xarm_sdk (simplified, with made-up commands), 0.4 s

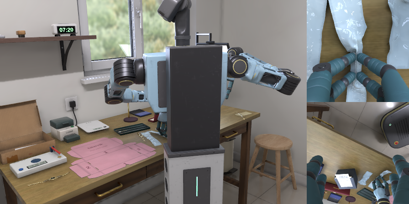R 362 -319 249, 17 14 -97, -87 49 -8, 112, tips 19 -66 131, 19 66 131, -19 66 131, -19 -66 131. L 413 11 15, 0 0 -100, 51 -86 0, 0, tips 18 5 132, 19 -11 131, -19 -11 131, -19 4 131. Base. Camera -1059 274 584, 96 -13 -25, -14 -99 -3
right.set_servo_cartesian([362.2, -319.4, 249.3, -175.3, 12.0, -118.7])
right.set_gripper_position(850)
right.move_thumb(18.6, -66.0, 131.1)
right.move_index(18.6, 66.0, 131.1)
right.move_middle(-18.6, 66.0, 131.1)
right.move_ring(-18.6, -65.9, 131.1)
left.set_servo_cartesian([413.1, 10.7, 15.3, 179.9, -0.2, 30.7])
left.set_gripper_position(0)
left.move_thumb(18.5, 4.8, 131.5)
left.move_index(18.6, -10.6, 131.5)
left.move_middle(-18.6, -11.1, 130.7)
left.move_ring(-18.6, 4.3, 130.7)
base.move(0.0, 0.0, 0.0)

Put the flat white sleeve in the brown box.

right.set_servo_cartesian([362.6, -319.2, 249.3, -175.3, 12.0, -118.7])
right.move_thumb(18.6, -65.8, 131.2)
right.move_index(18.6, 65.7, 131.2)
right.move_middle(-18.6, 65.7, 131.2)
right.move_ring(-18.6, -65.7, 131.2)
left.set_servo_cartesian([412.8, 11.5, 34.8, 180.0, 0.0, 30.8])
left.move_thumb(18.5, -13.6, 122.2)
left.move_index(18.6, 15.8, 117.2)
left.move_middle(-18.6, 12.4, 117.9)
left.move_ring(-18.6, -17.2, 117.2)
